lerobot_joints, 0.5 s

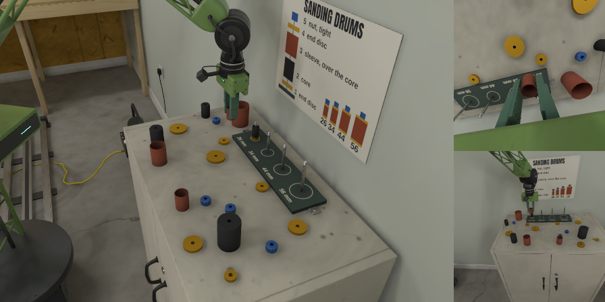R joints -8 39 90 0 52 -27, 905 116 114, -1 0 -100, -57 82 0, 25. Torso joints 618. Base. Camera 1069 -783 656, -15 79 -59, 98 20 1
{"j1.pos": -7.9, "j2.pos": 38.6, "j3.pos": 90.2, "j4.pos": -0.3, "j5.pos": 51.6, "j6.pos": -26.6, "grip.pos": 24, "t1.pos": 617.9, "forward.pos": 0.0, "left.pos": 0.0, "turn_left.pos": 0.0}

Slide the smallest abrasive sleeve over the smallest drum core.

{"j1.pos": -10.4, "j2.pos": 45.2, "j3.pos": 79.4, "j4.pos": -0.2, "j5.pos": 55.5, "j6.pos": -24.1, "grip.pos": 20, "t1.pos": 618.1, "forward.pos": 0.0, "left.pos": 0.1, "turn_left.pos": 0.0}
